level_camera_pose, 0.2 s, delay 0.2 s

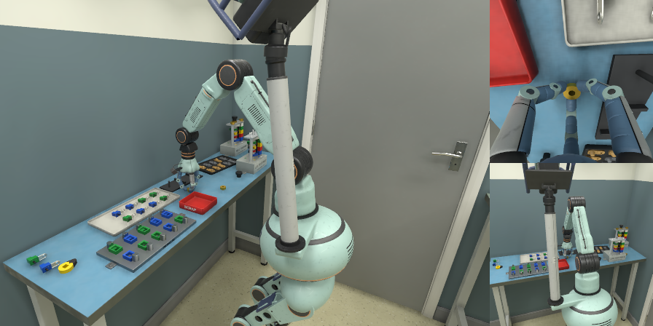R -234 577 1154, 0 100 0, -45 0 89, 21, tips 0 -17 146, 16 9 146, -18 10 146. Base. Camera 597, 1 36 93, 100 -3 0
R441644539500600500455500589021t500500500i500500500m500500500 B500500500

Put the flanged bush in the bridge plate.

R443638541500600500455500589006t500512495i485493492m517490491
